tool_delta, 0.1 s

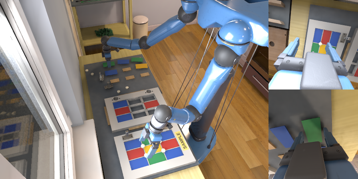R -234 1118 1385, 0 100 0, -21 0 98, 70. L 43 934 502, -32 92 -23, -29 14 95, 94. Base. Camera 1152, -1 72 69, 100 1 0

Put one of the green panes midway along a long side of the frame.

R500500500500500500460 L500500500
